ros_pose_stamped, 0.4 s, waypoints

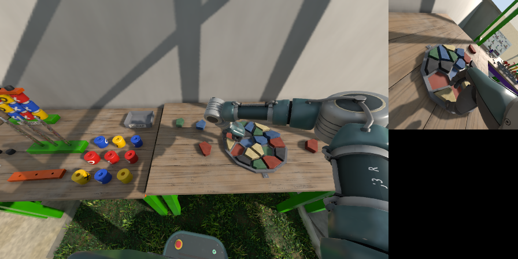R 544 -106 50, 0 0 -100, 27 -96 0, 38, tips 15 20 125, 24 73 125, 6 74 126, -10 40 62, -22 39 56. Base. Camera 132 10 547, 66 10 -74, 15 -99 0
pose: {position: {x: 0.5440, y: -0.1063, z: 0.0498}, orientation: {x: 0.990, y: 0.138, z: -0.001, w: 0.001}}
gripper: {position: 0.0385}
thumb: {thumb_x: 0.0147, thumb_y: 0.0201, thumb_z: 0.1245}
index: {index_x: 0.0240, index_y: 0.0728, index_z: 0.1255}
middle: {middle_x: 0.0060, middle_y: 0.0743, middle_z: 0.1257}
ring: {ring_x: -0.0098, ring_y: 0.0403, ring_z: 0.0618}
little: {little_x: -0.0215, little_y: 0.0394, little_z: 0.0560}
base: {forward: 0.0000, left: 0.0000, turn_left: 0.000}

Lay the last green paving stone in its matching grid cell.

pose: {position: {x: 0.5701, y: -0.0375, z: 0.0668}, orientation: {x: 0.960, y: 0.280, z: -0.003, w: 0.000}}
gripper: {position: 0.0655}
thumb: {thumb_x: 0.0146, thumb_y: 0.0062, thumb_z: 0.1245}
index: {index_x: 0.0240, index_y: 0.0868, index_z: 0.1255}
middle: {middle_x: 0.0060, middle_y: 0.0873, middle_z: 0.1257}
ring: {ring_x: -0.0098, ring_y: 0.0402, ring_z: 0.0653}
little: {little_x: -0.0217, little_y: 0.0394, little_z: 0.0595}
base: {forward: -0.0001, left: 0.0000, turn_left: 0.000}
